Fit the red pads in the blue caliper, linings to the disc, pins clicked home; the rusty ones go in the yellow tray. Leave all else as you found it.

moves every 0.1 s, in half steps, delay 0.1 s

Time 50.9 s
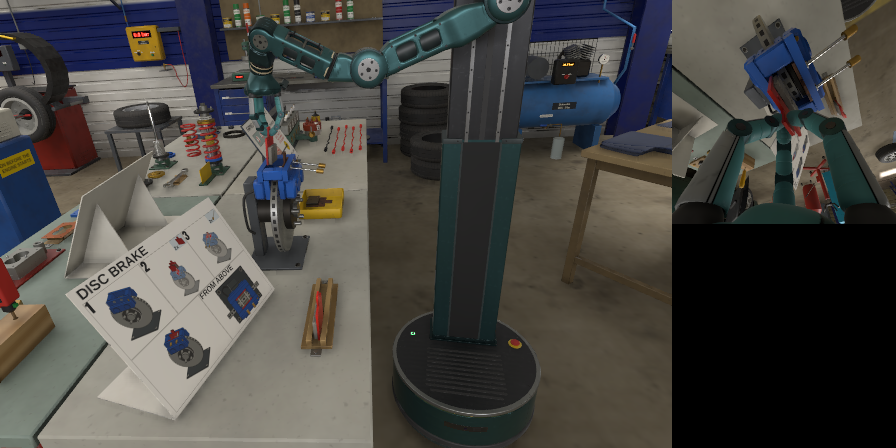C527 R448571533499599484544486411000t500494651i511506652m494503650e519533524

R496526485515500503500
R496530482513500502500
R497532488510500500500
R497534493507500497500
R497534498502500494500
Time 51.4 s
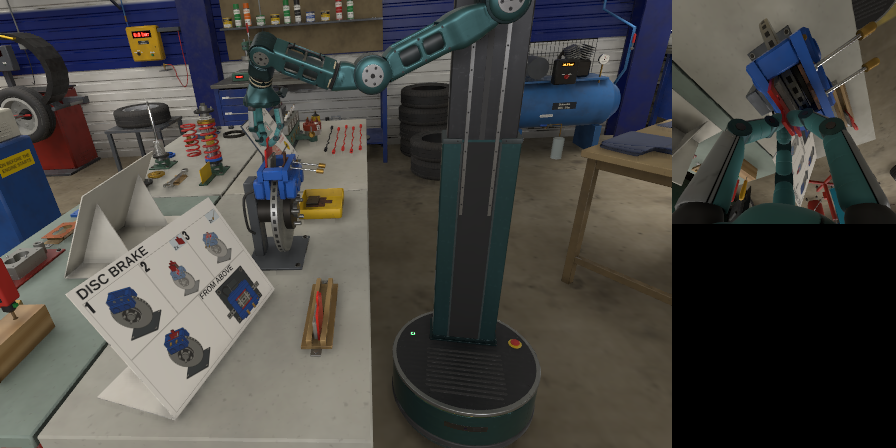C527 R447579530498600495544496410000t500494651i511506652m494503650e520536519

R497532500499500492500
R497526500499500494500
R500520500500500497500
R501514498
R501508498
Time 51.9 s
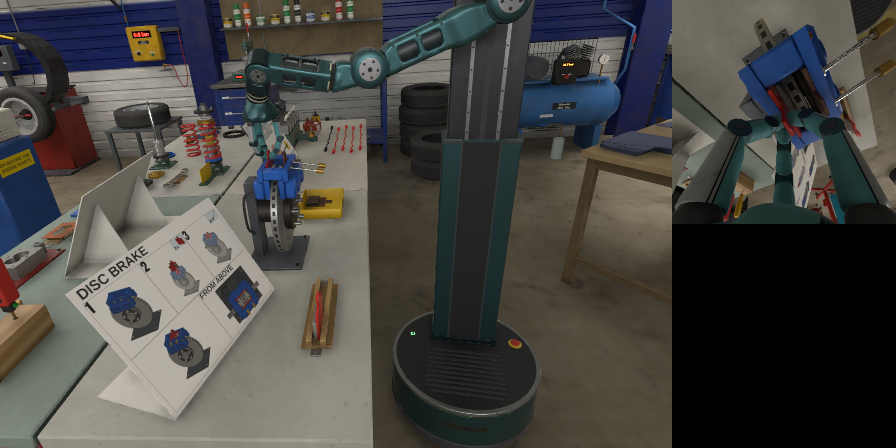C527 R446587530503600495544494410000t500494651i511506652m494503650e518532520

hold
R502502501
hold
Rm530483472
Rt500526481i464479468
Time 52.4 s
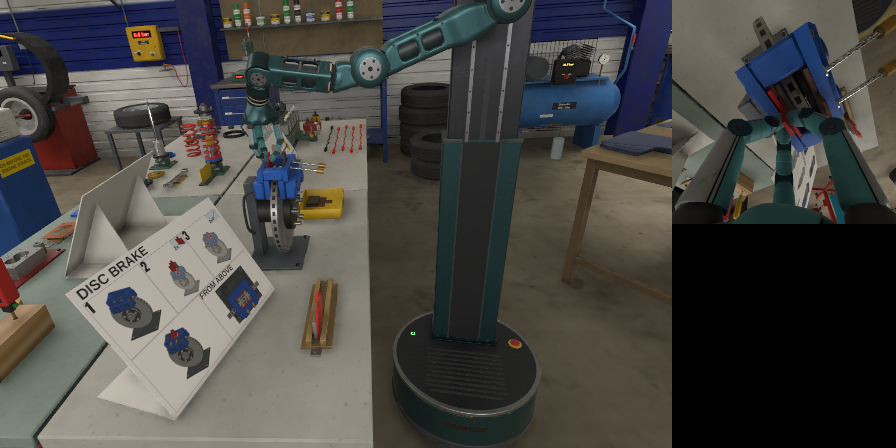C527 R446588529503600495544494410000t500495651i511506652m494503650e518532519

R502500501t500517488i472484479m521488482
R502496501t500498497i492495493m502499496
Rt500485501i507504500m488507502
R500494500t500483502i509505500m486508503
R500492500t500484503i510506501m486508504
R500492500t500494501i505503501m493504502
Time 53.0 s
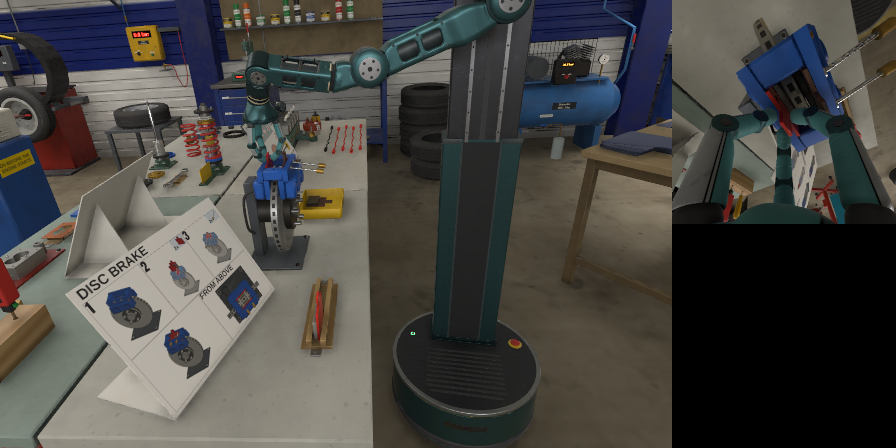C527 R446587530503600495544494410027t500477653i519511652m482510652e518532520

R500486500t500499500m498501500
R501478498t500502500i499500500
R501470498
R500466500500502500500
R499474502493516503500
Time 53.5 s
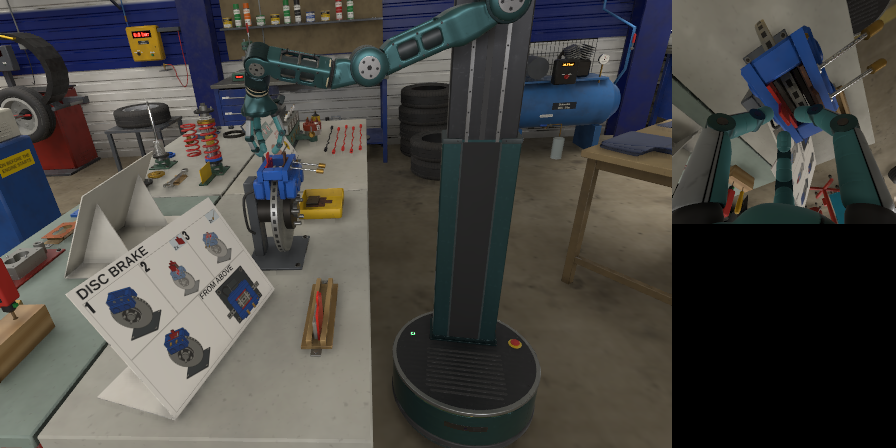C527 R446580530503600495544494410029t500477653i520512653m480511652e518531519

R499488502487532508500
R494494501478548514500
R490494500474558516500
R486494502473564517500
R484496501473566517500
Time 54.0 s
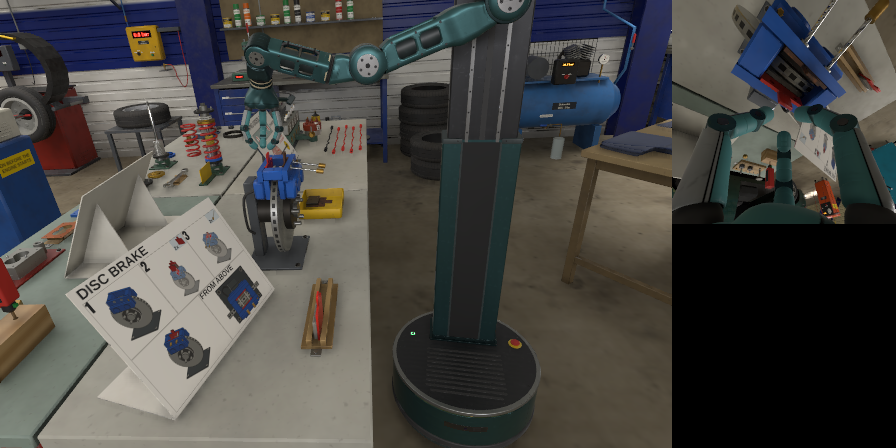C527 R444578529485596478502478402029t500477653i520511653m480511652e518531524

R481496499472566515500
R478496499473566513500
R478498499473566513500
R480500498472566515500
R481498496475566514500
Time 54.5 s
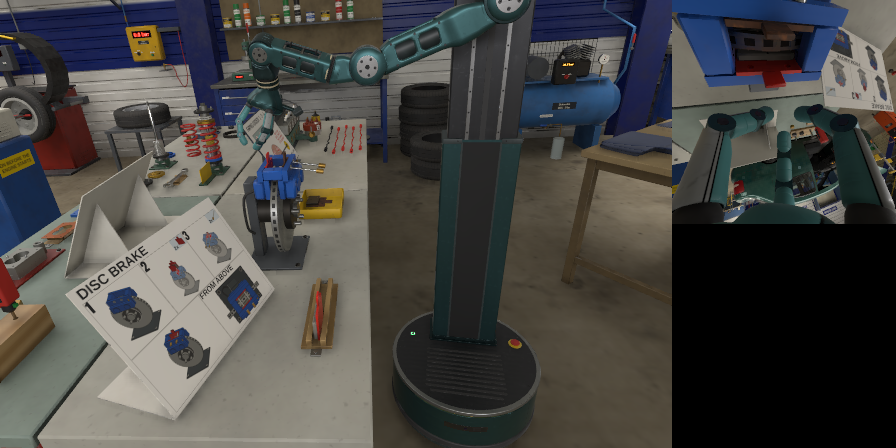C527 R437577529456586473452452427029t500477653i520511653m480511652e519533527

R481496496475566514500
R484498496475568511500
R486496495475568511500
R489498495476568510500
R494500495475568507500
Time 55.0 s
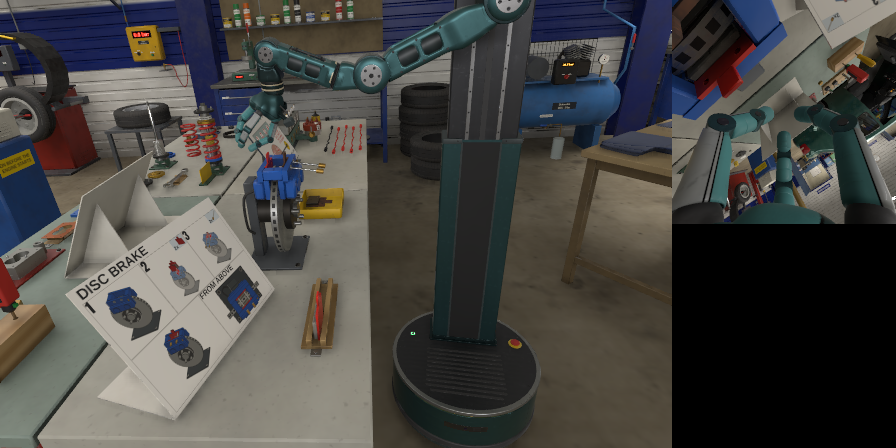C527 R433576528435575490427434480029t500477653i520511653m480511652e521538527

R498500496475570504500
R504502495474570501500
R511502495474568499500
R518504496474568496500
R524504498473568493500
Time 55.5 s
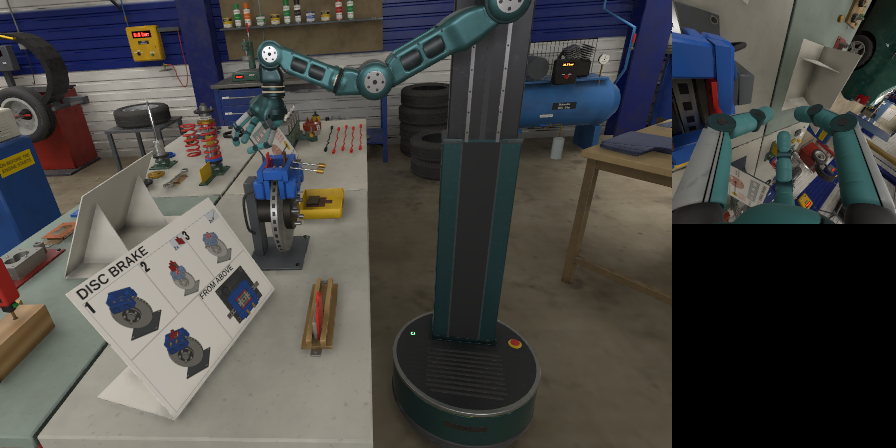C527 R434577527436576515435437542029t500477653i520511653m480511652e523541525

R528502498473568490500
R533500499474568489500
R534500500472566487500
R536498501471566486500
R539498504472566485500
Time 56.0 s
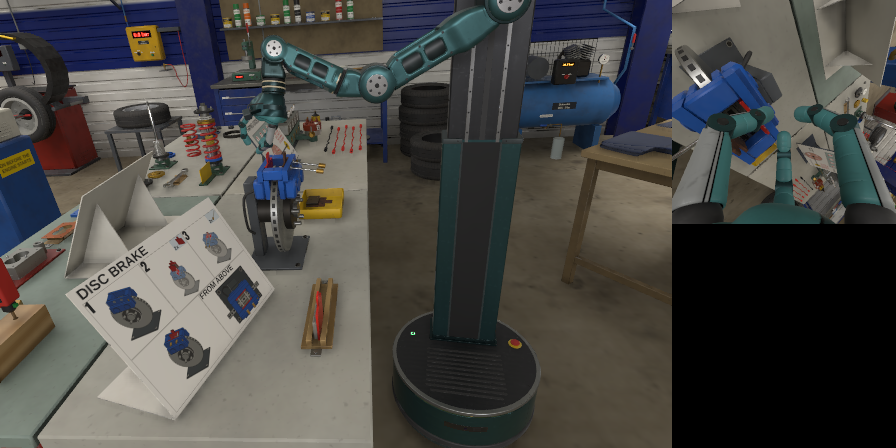C527 R444577527460587527471459587029t500477653i520511653m480511652e523543525

R541498505470564483500
R538500505469564485500
R537500507469564485500
R535502506467564484500
R530504507468562482500
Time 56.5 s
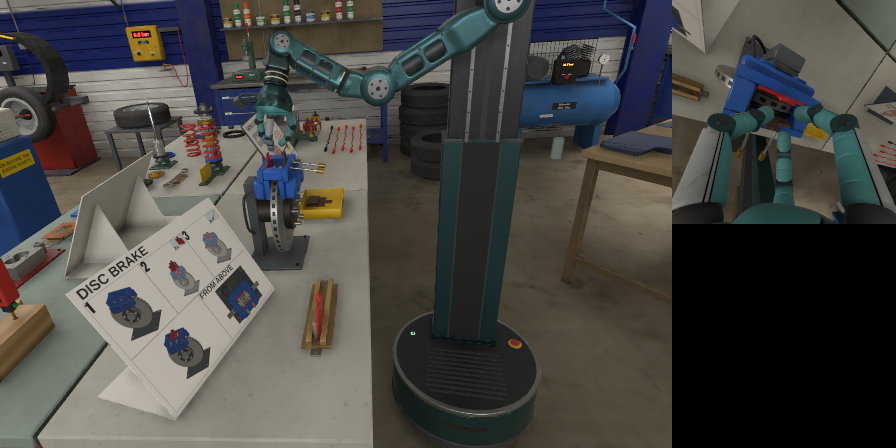C527 R454577528487598516523487596029t500477653i520511653m480511652e526546530

R523508506472556485500
R515506503478544489500
R509506501485530494500
R503502500492514497500
hold
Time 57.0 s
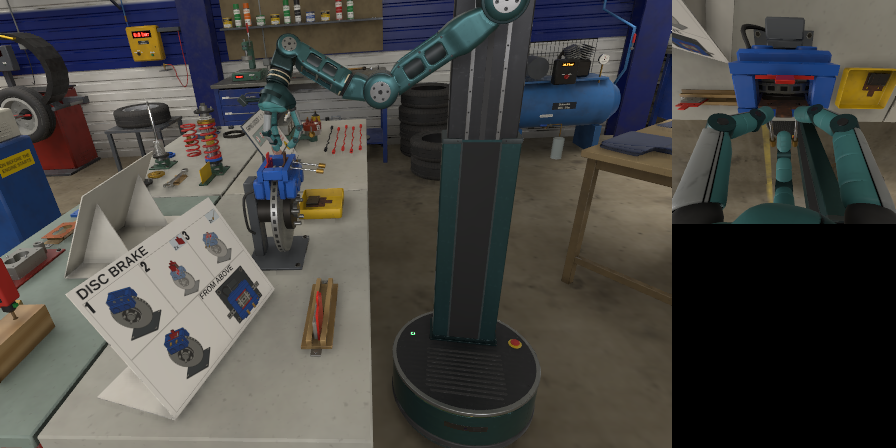C527 R458579529500600500555500584029t500477653i520511653m480511652e528548534

R500500500500500500500
hold
hold
hold
R497514500t500506500i495497500m504498500
R496528502
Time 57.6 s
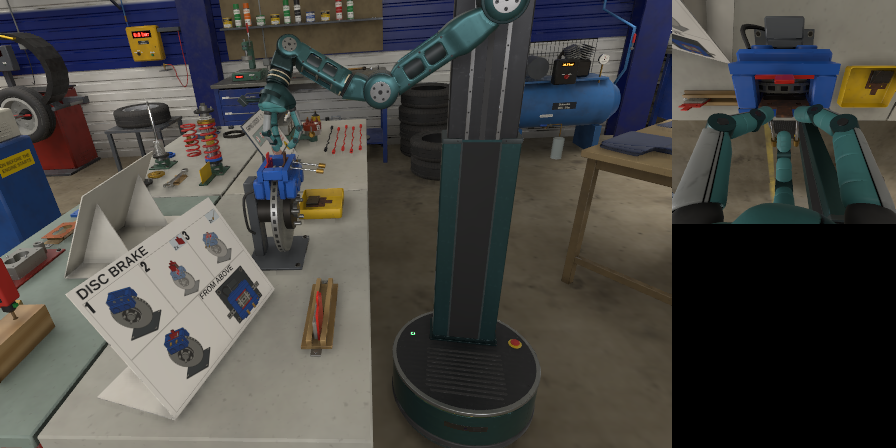C527 R458579529500600500555500583029t500477653i520511653m480511652e528548534

R497534500t500506500i495497500m504498500
R497530500t500506500i495497500m504498500
R500522500t500506500i495497500m504498500
R502514501t500506500i495497500m504498500
R500506500t500506500i495497500m504497500
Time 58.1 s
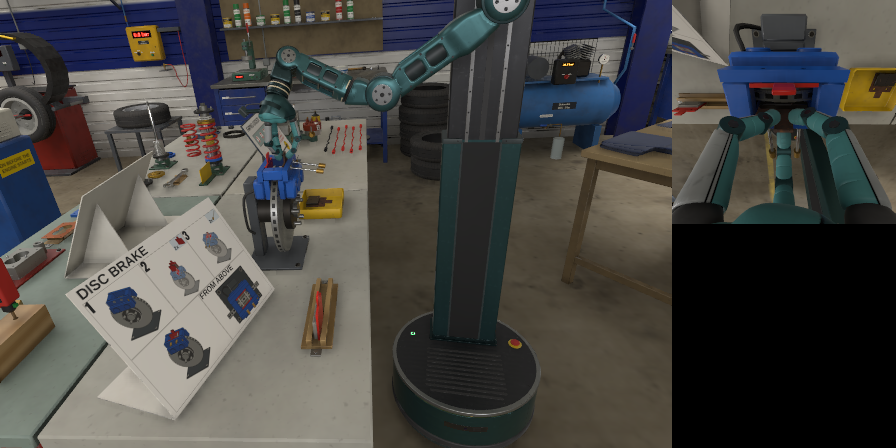C527 R458587529500600500555500584011t500488653i512507653m486508653e529550534

R500502500t500506500i495497500m505497500
Rt500505499i495497499m500500499
R500500500501500498500t500507496i492496495m508495495
Rt500517489i479488484m522487485
Rt500526481i470482472m533481474
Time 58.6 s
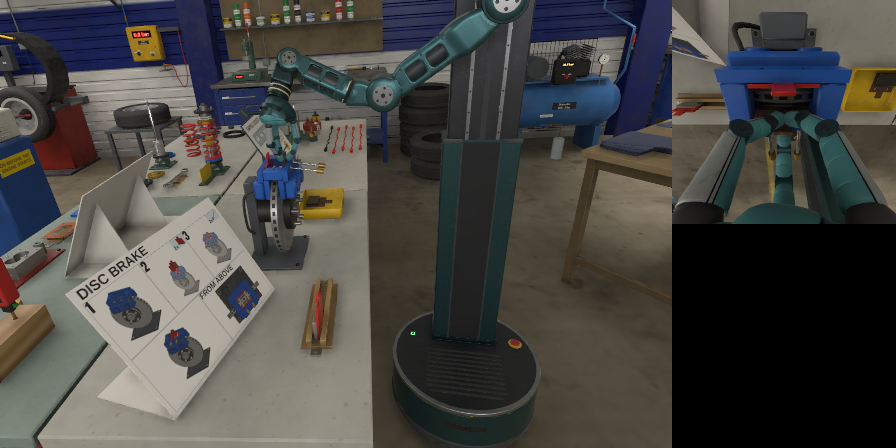C527 R458587529500600500555499583002t500493653i507504652m488507652e529550534

Rt500521487i475486480m527485481
Rt500520487
hold
R501496498
R501482498
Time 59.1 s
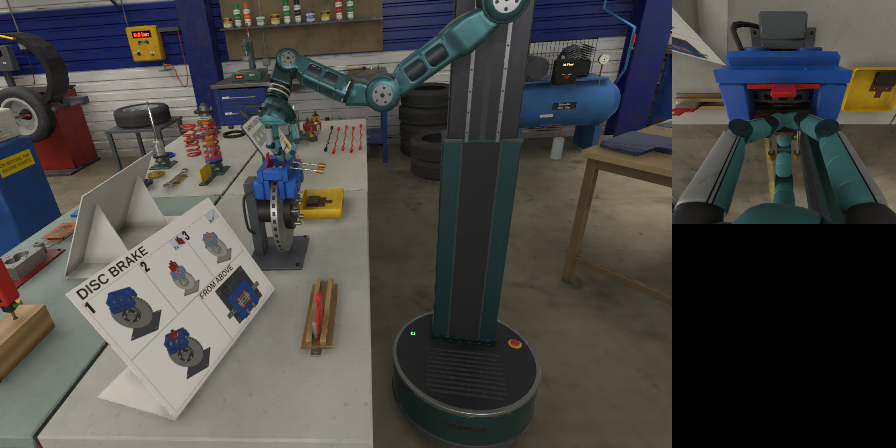C527 R458587529500600500555499583000t500494652i506503651m489506652e529550534

R500462500
R500444500
R502432501t500521485i474485478m528484479
R502420501t500524483i471484474m531482475
R499416504503498502500t500526481i469482471m533481472
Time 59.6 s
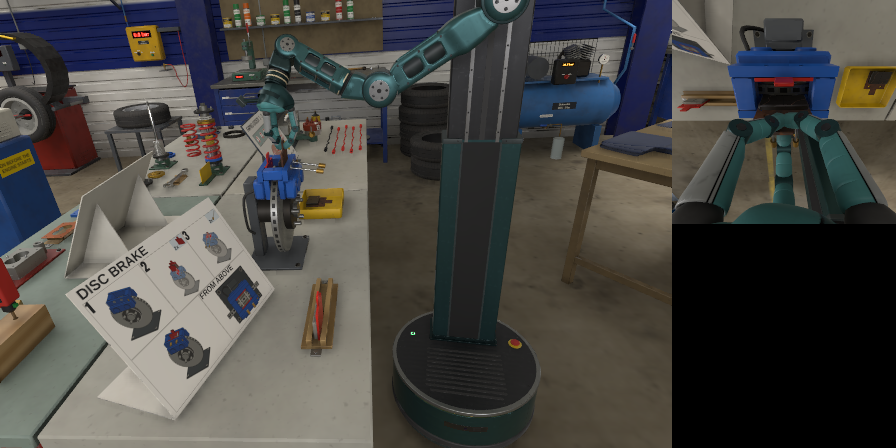C527 R458575529500600500555499584000t500494652i506503651m489506652e525544534

R495436521523486509500t500527480i468481469m534480470
R490460542543472519500
R481476560552464523500
R476486571552460523500
R479506576553456519500
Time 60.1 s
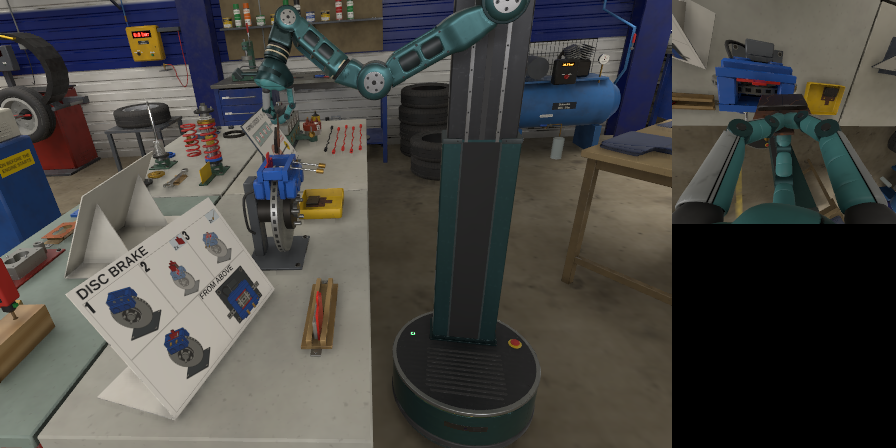C527 R454562540483594529538479590000t500494652i506503651m489506652e524543533

R487526577551452515500
R500546569547448507500
R510560564546444501500
R520568558545442496500
R525570555543442492500
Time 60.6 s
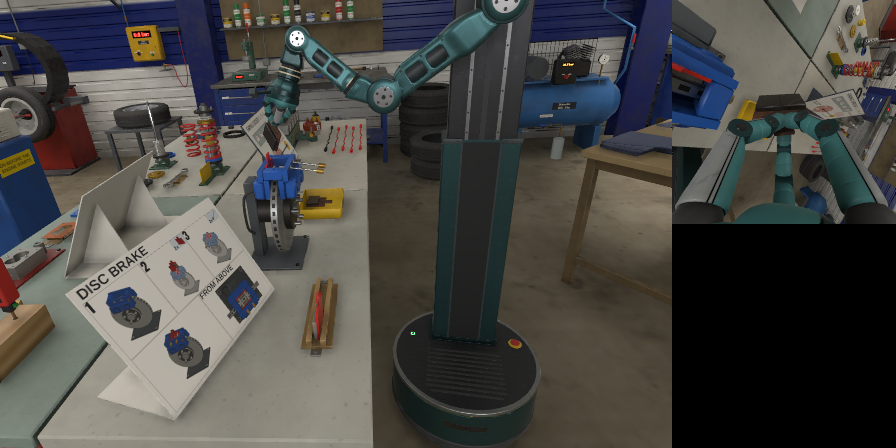C527 R452573560455573551498442581000t500495651i506503651m489506652e534556535

R530570554541442490500
R533572553541442488500
R536572553541442488500
R537572551541442485500
R537570549541444485500
